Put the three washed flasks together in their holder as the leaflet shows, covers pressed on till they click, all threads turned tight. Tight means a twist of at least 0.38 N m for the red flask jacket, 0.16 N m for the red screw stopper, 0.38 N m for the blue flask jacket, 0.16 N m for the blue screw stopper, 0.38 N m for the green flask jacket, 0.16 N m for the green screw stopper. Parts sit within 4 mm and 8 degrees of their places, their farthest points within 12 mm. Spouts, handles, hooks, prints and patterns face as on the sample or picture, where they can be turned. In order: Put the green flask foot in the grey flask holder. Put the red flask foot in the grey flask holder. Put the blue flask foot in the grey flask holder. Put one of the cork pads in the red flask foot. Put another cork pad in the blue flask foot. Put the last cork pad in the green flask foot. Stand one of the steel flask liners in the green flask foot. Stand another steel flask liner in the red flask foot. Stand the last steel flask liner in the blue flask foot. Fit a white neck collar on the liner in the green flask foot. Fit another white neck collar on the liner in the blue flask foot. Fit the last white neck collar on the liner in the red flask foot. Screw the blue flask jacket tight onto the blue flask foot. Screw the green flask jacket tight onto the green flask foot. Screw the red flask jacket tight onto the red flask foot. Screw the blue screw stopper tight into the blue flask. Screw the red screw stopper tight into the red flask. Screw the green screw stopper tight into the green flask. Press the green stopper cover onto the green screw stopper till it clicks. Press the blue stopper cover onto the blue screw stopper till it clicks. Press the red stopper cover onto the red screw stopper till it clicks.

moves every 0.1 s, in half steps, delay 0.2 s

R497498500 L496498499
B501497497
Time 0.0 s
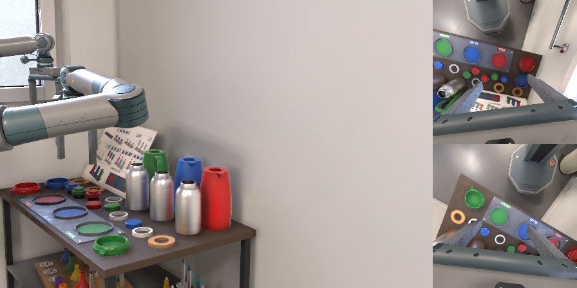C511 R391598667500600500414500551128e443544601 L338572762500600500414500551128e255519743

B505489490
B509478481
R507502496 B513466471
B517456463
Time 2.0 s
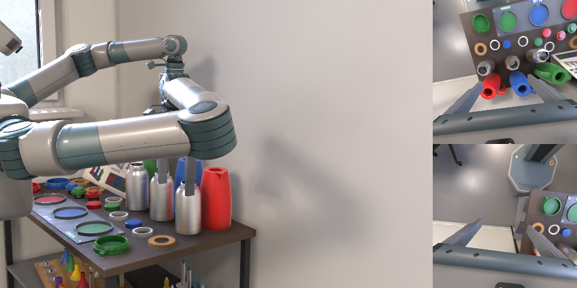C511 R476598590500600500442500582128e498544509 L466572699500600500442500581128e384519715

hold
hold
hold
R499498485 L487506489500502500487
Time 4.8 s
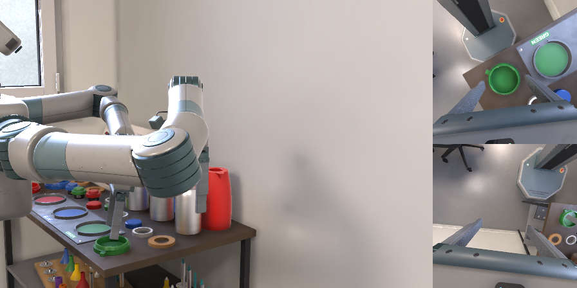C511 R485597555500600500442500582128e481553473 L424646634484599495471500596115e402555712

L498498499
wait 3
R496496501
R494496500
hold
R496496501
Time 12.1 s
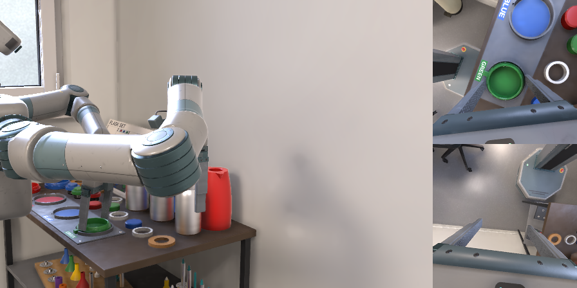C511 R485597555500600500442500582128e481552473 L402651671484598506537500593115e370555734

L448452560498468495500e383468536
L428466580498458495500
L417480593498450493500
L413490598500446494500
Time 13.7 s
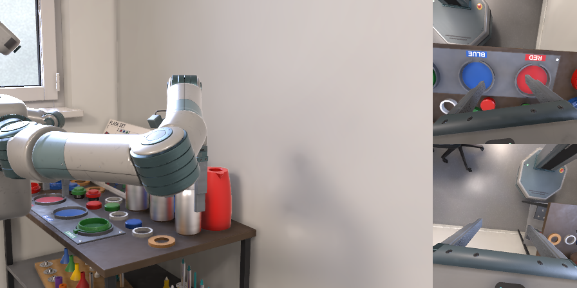C511 R484597555500600500442500582128e481552473 L350643733501600501417501556115e265566724

L411502604511428498500e448524455
L411502604511430500500e460520464
L411500604511432500500e472514473
L411502604510436502500e478508479
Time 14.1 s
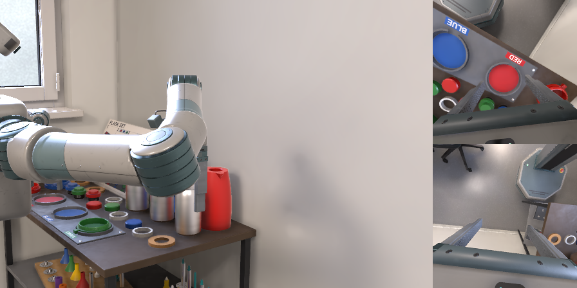C511 R484597555500600500442500582128e481553474 L335644751502600507401501515115e255571715

L411502604512438502500e486504486
L410502606512442502500e494504493
L415504599509446503500e500502500
L422504591508454503500e506496507
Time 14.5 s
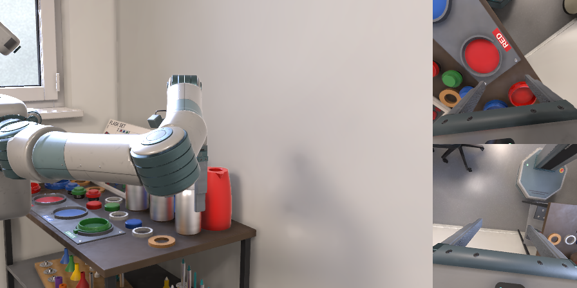C511 R484597555500600500442500582128e481552474 L319644770497599513403500477115e252572712

L436506575508464503500e512494513
L453508557506474502500e511498510
L470508536503484503500e511500510
Le508500507
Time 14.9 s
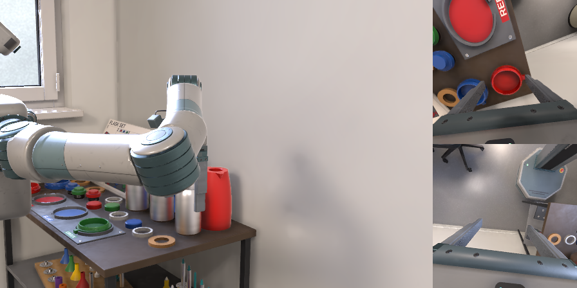C511 R484597555500600500442500582128e481553474 L307646784493599514411500454115e253572713

hold
L500496500
hold
hold
hold
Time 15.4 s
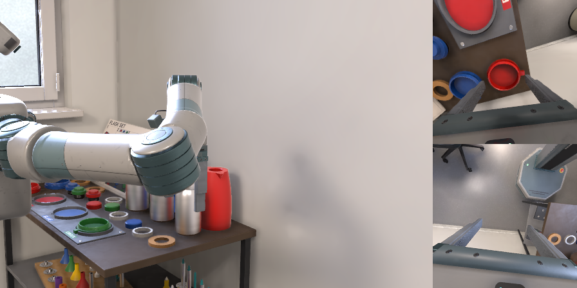C511 R484597555500600500442500582128e481552474 L305647786491599515413500451115e254572714

hold
L501498496
hold
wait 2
L500508500
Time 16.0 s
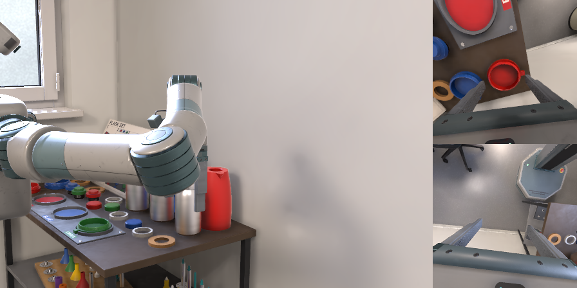C511 R484597555500600500442500582128e481552474 L305647786491598515413500451115e254572714

L500520500
L500530500
L498530499
L498526499
L499518497
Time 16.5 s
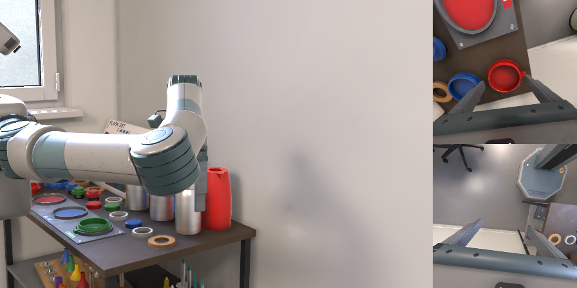C511 R484597555500600500442500582128e481552474 L306651786491599515413500451115e254571715

hold
hold
hold
L499498497503500499460
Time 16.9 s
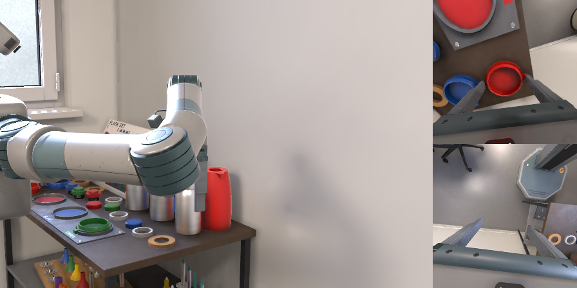C511 R484597555500600500442500582128e481552474 L305654786491599515413499451115e255571715

L498498499503500499460
L498498499500500500460
L500498500500500500490
L501496498500502500490
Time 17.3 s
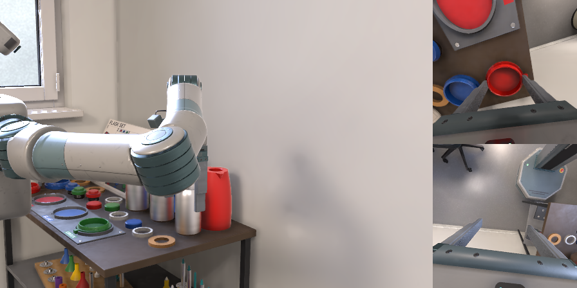C511 R484597555500600500442500582128e481552474 L305654786491598516413500451098e254571715

L501482496501500498490
L505466493
L519452477500498500500
L539446459500496500500
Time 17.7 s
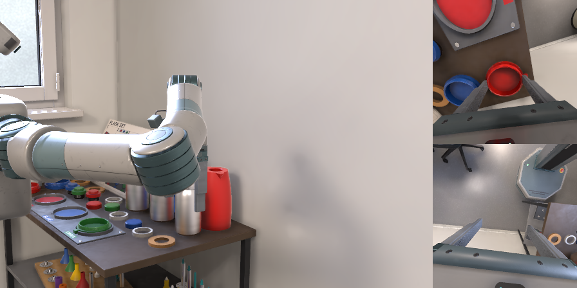C511 R484597555500600500442500582128e481552474 L306653786492598515413500451098e254571714

L559454437499492502500
L573466422500490500500e511496510
L580480414500490500500e516498514
L584488411500490500500e524496522
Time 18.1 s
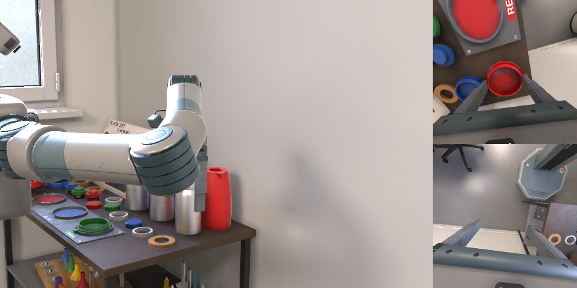C511 R484597555500600500442500582128e481552474 L313645779491598515414500448098e254571714

L584492409498488499500
L584496409498488499500
L578500416498490499500
L568502425498492499500
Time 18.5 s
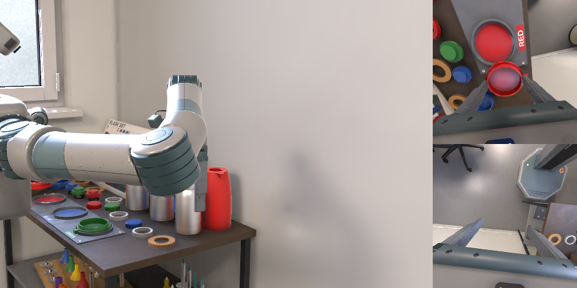C511 R484597555500600500442500582128e481553474 L327643764490598515418500443098e259569718

L553506443
L537508458498496499500
L522506476
L509502488
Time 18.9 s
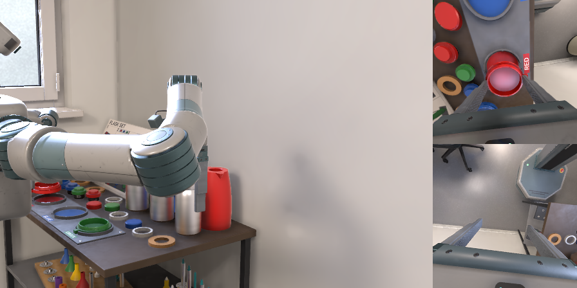C511 R484597555500600500442500582128e481553474 L339643752489598514421500439098e265566723

hold
hold
hold
L501512498
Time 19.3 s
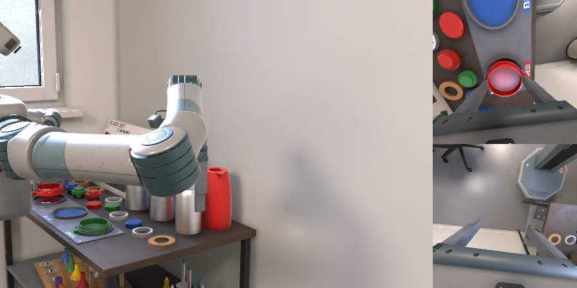C511 R484597555500600500442500582128e481553474 L341644750489598514421500438098e266566724

L501526498501500498500
L499534497
L499530497
L499524497
L499520497
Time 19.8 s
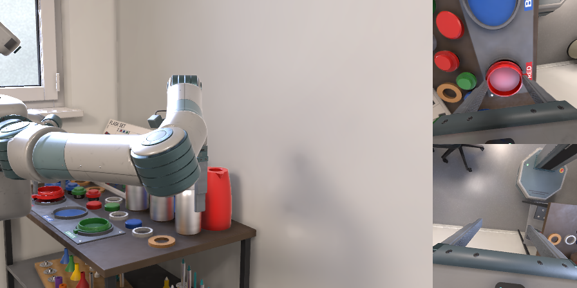C511 R484597555500600500442500582128e481553474 L341649750490598514421500438098e266566724

L498512499
hold
hold
hold
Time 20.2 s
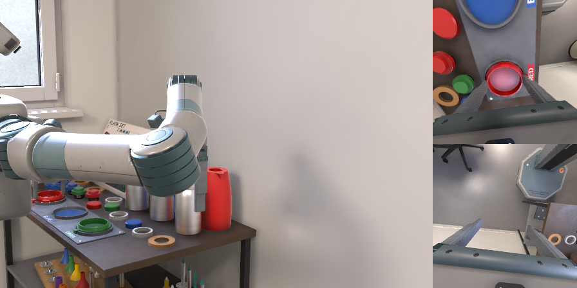C511 R484597555500600500442500582128e481553474 L341652750490598514421500438098e267566725

L501500498500500500517
hold
hold
L498498499
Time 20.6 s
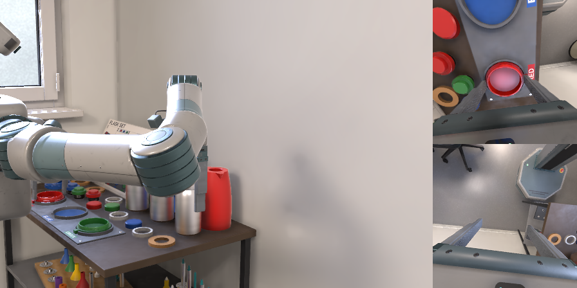C511 R484597555500600500442500582128e481553474 L341653750490598514421500438115e267566725

L498494499
L497480501500502500500
L498466506498508499500
L496454522495530496500
L491452542489552494500
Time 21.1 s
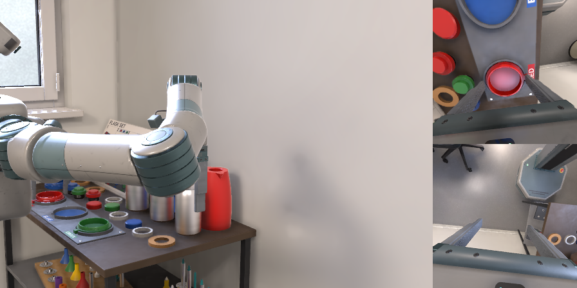C511 R484597555500600500442500582128e481553474 L341651750490599514421500439115e266566724

L491460560484572492500
L488474572479584492500
L487486576478590496500
L487492576477596498500
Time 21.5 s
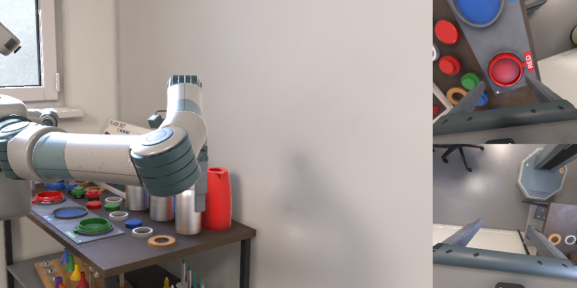C511 R484597555500600500442500582128e481553474 L340644758497600509406500467115e263566722

L488494574478598503500
L488496574477598504500
Re500500500 L487500572478598509500e586472551
L487500572481598512500e597472548
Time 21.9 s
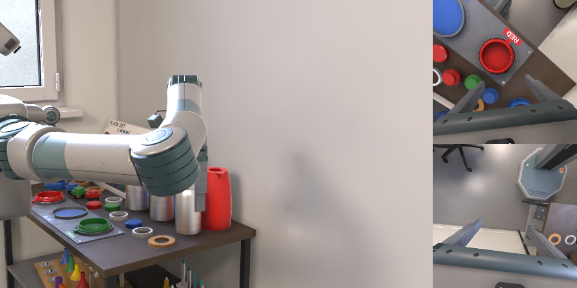C511 R484597555500600500442500582128e481553474 L338642771499600495403500523115e271564728

L486500574484600515500e606472549
Re500496500 L484500573485600518500e604476540
L484502577488598521500e607484539
L484502579492598523500e599486532
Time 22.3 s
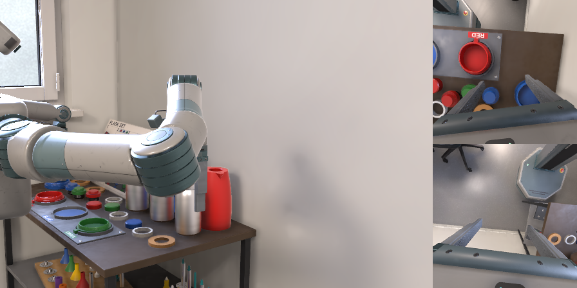C511 R484597555500600500442500582128e481553474 L336643784486598486432501574115e288559736

L484506579496592524500
L484506577498584523500
L486508567499568519500
L489510553502552513500e530516507
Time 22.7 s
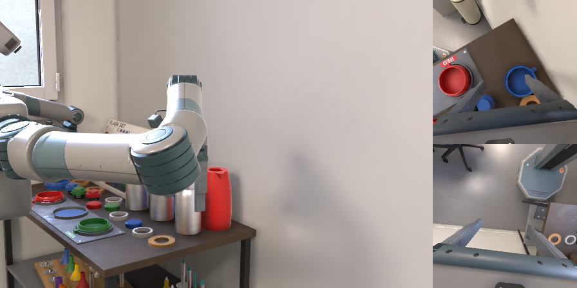C511 R484597555500600500442500582128e481552473 L333644798468594493483501599115e303558740

L493506531504532508500
L495504515
hold
hold
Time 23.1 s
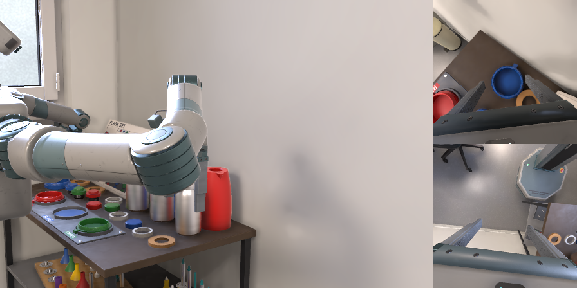C511 R484597555500600500442500582128e481552473 L332646807460592504512501599115e306560741

L501496498500500500500
hold
hold
L499510497500504500500
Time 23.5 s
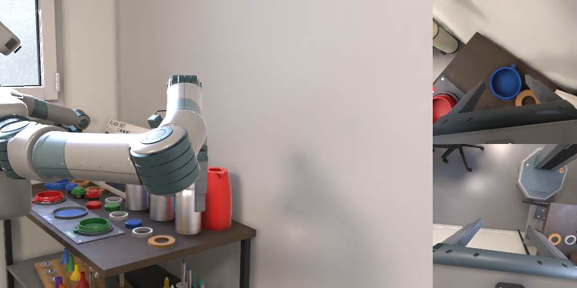C511 R484597555500600500442500582128e481552473 L332646807460591505513501599115e306560741

L501522498502508501500
L499530497
L501530498
L499526497500502500500
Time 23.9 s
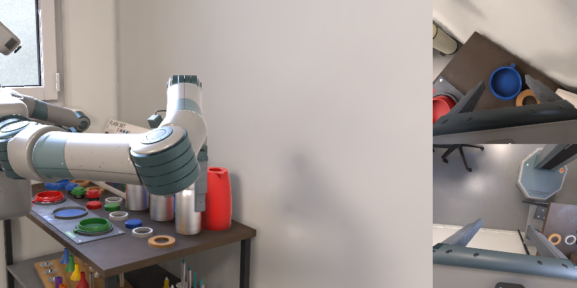C511 R484597555500600500442500582128e481552473 L332649807460591506516500599115e306561741

L501518498
hold
L499502497
hold
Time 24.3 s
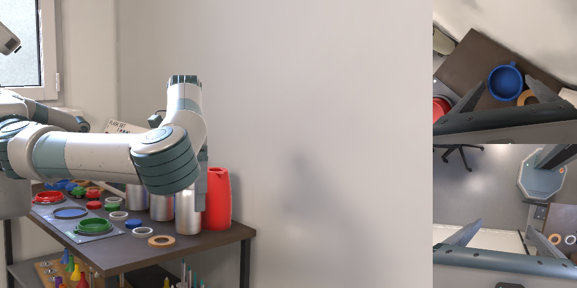C511 R484597555500600500442500582128e481552473 L332653807460591507517500599115e307562741

hold
hold
L501498498500500500460
L501498498500500500460
L501498498500500500460
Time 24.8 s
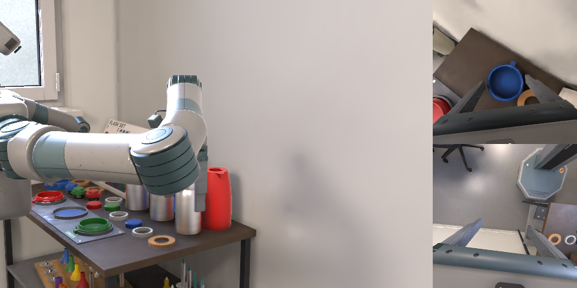C511 R484597555500600500442500582128e481552473 L332653807460591507517500599100e307562741

L498498499500500500490
L499494497500500500490
L499478497500498500490
L503458492500496500500
L509436476500486500500
L518424451500478500500
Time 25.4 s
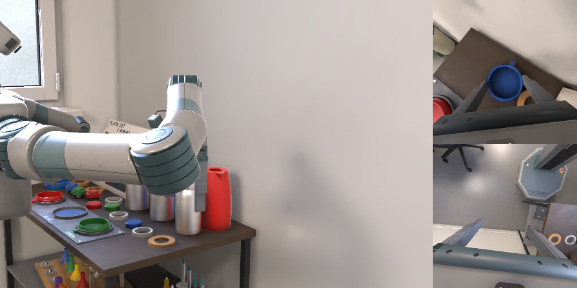C511 R484597555500600500442500582128e481552473 L332652807460591506516500599099e307562741

L530430419500466500500
L541444394500460500500e484478496
L550464376500454500500e485482495
L551476367497450501500
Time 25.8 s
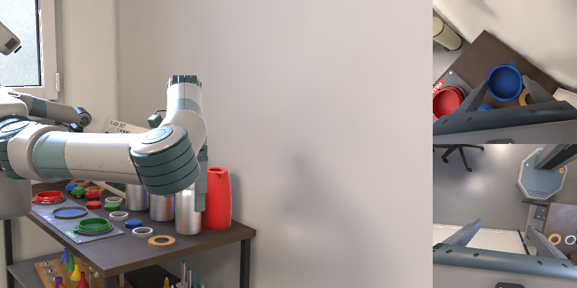C511 R484597555500600500442500582128e481552473 L336640798460592501502500600099e302558740

L554488364497446501500
L553494362496442501500
L555498362498442499500
L555498361498440499500e494496498
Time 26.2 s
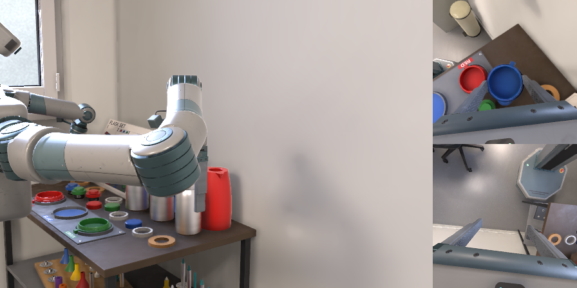C511 R484597555500600500442500582128e481553473 L345636776461591490473499596099e300557739

L553498362498440499500
L555498362496440499500
L555500362496442499500
L555502362498444499500
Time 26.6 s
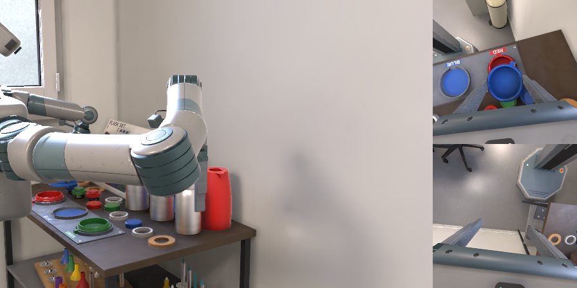C511 R484597555500600500442500582128e481552473 L354636752467592477441499581099e298557739

L555504362498448499500
L554508364498452499500e506500502
L550514376496458499500e516496504
L544522392496464499500e519498505
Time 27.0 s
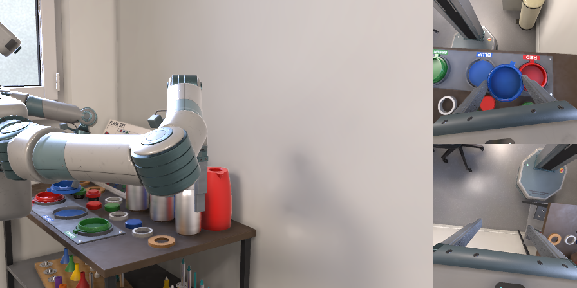C511 R484597555500600500442500582128e481552473 L364637729476592468418499558099e298558739

L533530422498472499500e515508505
L521532448498480499500e511510504
L510524472
hold
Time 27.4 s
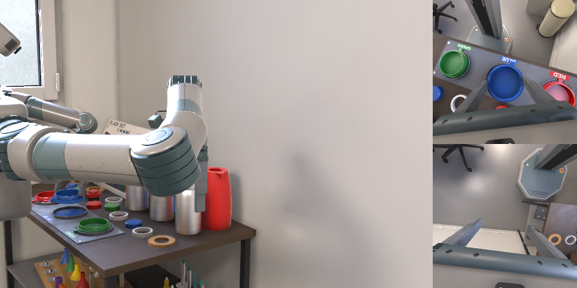C511 R484597555500600500442500582128e481552473 L371641712483592463408499540099e300558740

hold
hold
hold
hold
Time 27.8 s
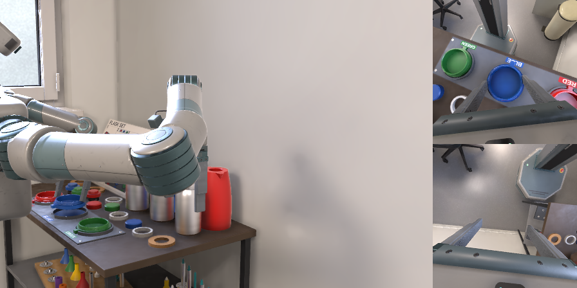C511 R484597555500600500442500582128e481552473 L372644710485591462407500537099e300559740

hold
L498500499
hold
hold
L498498499
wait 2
L498514499
L498528499
L498534499
L498530499
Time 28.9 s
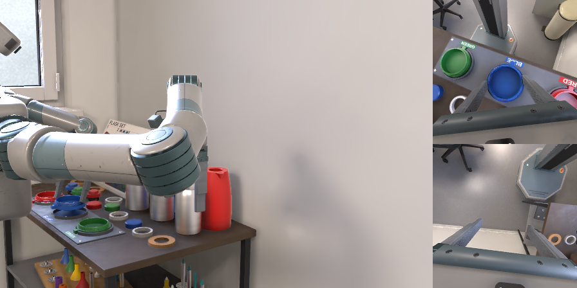C511 R484597555500600500442500582128e481552473 L372646710485591462407500537099e301559740

L498524499
L498522499501500498500
L498514499
hold
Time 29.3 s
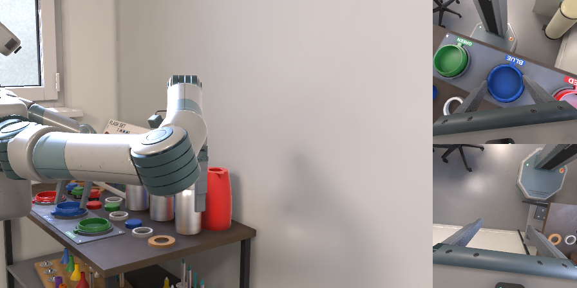C511 R484597555500600500442500582128e481552473 L372651710485591462407500537099e302561740

hold
hold
L499500497500500500510
L499500497500500500508
hold
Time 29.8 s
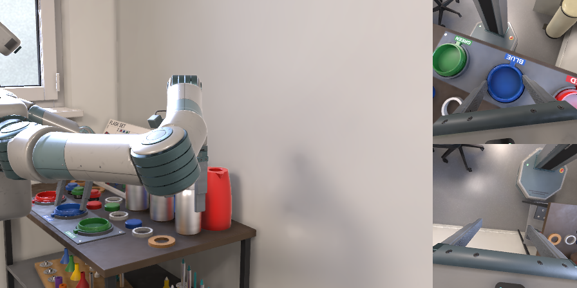C511 R484597555500600500442500582128e481552473 L372652710485591462407500537104e302561740

hold
L498486499
L498466499
L500458500
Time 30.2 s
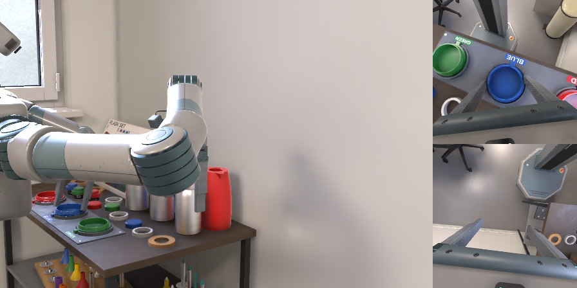C511 R484597555500600500442500582128e481552473 L372652710485591462407500537107e302561740

L498470499
hold
L498496499
hold
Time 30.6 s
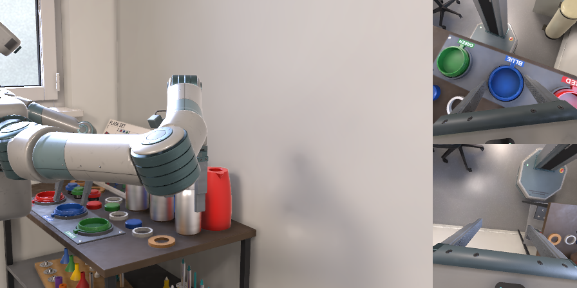C511 R484597555500600500442500582128e481552473 L372647710485592462407500537107e300560740

hold
L497484509503498499460
L495472526504494499460
L490464556507490498460
L484470584510488497460
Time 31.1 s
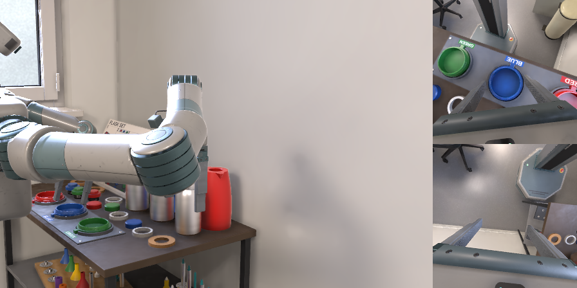C511 R484597555500600500442500582128e481552473 L372645711486592463407500537084e299560739

L480478612512484496460e462492488
L477488628517482495483
L475494638519480494500
L474500640521478495500
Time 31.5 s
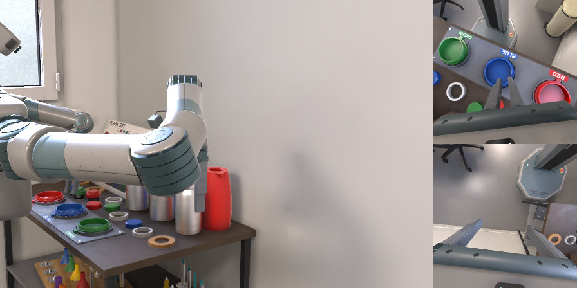C511 R484597555500600500442500582128e481552473 L369641726490594467404500529012e292559737

L476504642523476496500
L476506642524474498500
L474506642526474499500
L476504642526474499500e508492501
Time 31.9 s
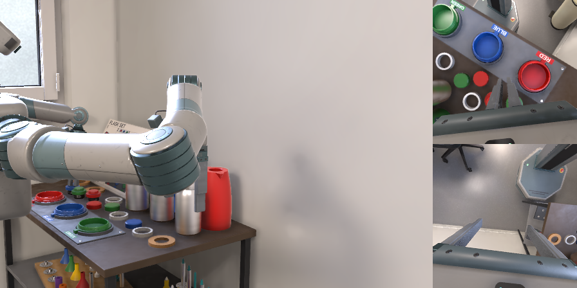C511 R484597555500600500442500582128e481552473 L365641751497597477401501516012e289559736

L475504644526476499500
L475504644526476499500
L475506644525476501500
L475508644525476503500
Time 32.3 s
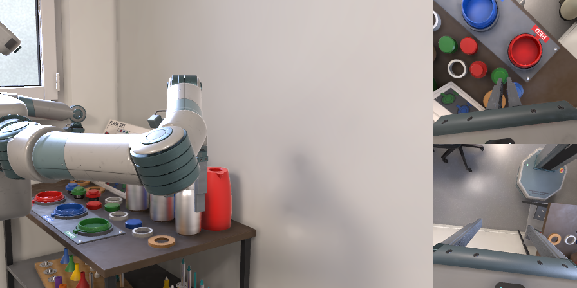C511 R484597555500600500442500582128e481552473 L361642776500600491400500500012e291559737

L476510642525476503500
L476514640522478504500e567500516
L479520627520482503500e572506518
L483526611518484504500e579514518
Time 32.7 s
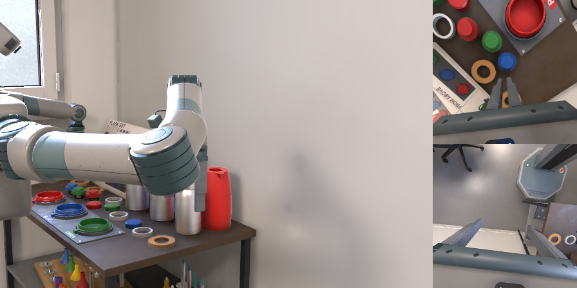C511 R484597555500600500442500582128e481552473 L356644801500600504401500486012e299559739

L486532580514488503500e565518513
L492532552510492502500
L495522526
L498510510
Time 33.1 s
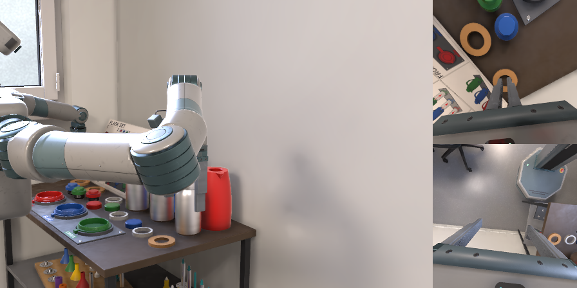C511 R484597555500600500442500582128e481552473 L353649819497599511403500476012e310561742

hold
hold
hold
hold
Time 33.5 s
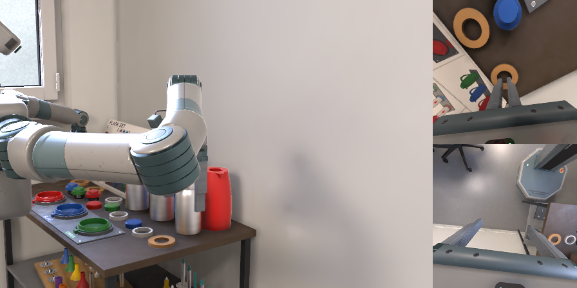C511 R484597555500600500442500582128e481552473 L353651821497599513403500476012e311562742

hold
L501496496
hold
hold
hold
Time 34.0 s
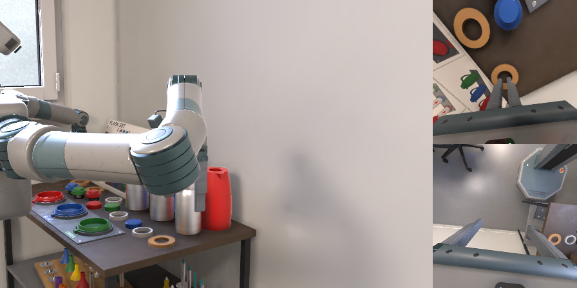C511 R484597555500600500442500582128e481552473 L353651821497599513403500476012e311562742

L499508497
L498520499
L498528499
L498528499
L499522497
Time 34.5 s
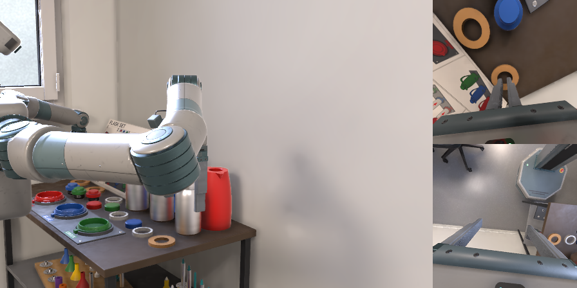C511 R484597555500600500442500582128e481552473 L353653821497599513403500476012e312564742

L499516497
L499508497
hold
hold
